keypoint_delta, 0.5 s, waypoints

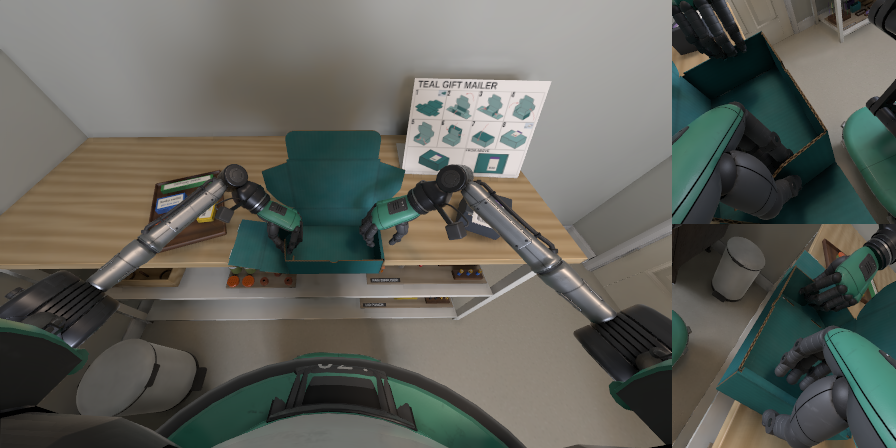R 114 476 300, -1 100 1, -100 -1 0, 36, tips 15 22 124, 22 72 125, 4 73 125, -13 72 121, -28 73 109. L -124 516 302, 1 96 -28, -100 2 4, 0, tips 16 -33 123, 21 -46 124, 4 -43 123, -13 -47 122, -28 -49 110. Base. Head 2 50. Camera 561, 0 80 60, 100 0 0

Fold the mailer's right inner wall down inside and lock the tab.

R513484526531493499514505499t500495500i500505500m500504500r500505500l500506500 L499504499499500500499500500t503474490i497516491m502510493r500500500l500500500 B500500500
